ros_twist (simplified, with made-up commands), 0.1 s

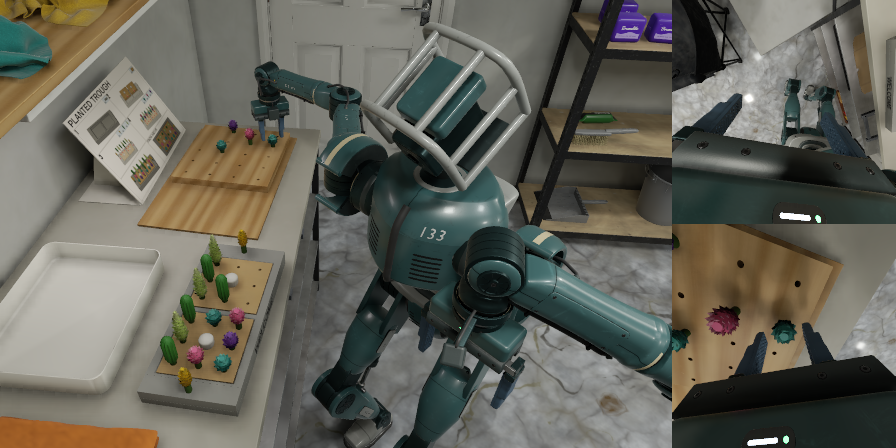R -145 -746 76, 0 0 -100, -92 39 0, 50. L 319 260 352, 0 0 -100, 0 -100 0, 110. Base. Camera 727 416 960, -54 -53 -66, -71 70 2

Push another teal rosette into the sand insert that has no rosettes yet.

right_twist: {linear: {x: 0.000, y: 0.002, z: -0.041}, angular: {x: 0.00, y: 0.00, z: 0.00}}
right_gripper: {position: 0.050}
left_twist: {linear: {x: 0.000, y: 0.000, z: 0.000}, angular: {x: 0.00, y: 0.00, z: 0.00}}
left_gripper: {position: 0.110}
cmd_vel: {linear: {x: 0.000, y: 0.000}, angular: {z: 0.00}}
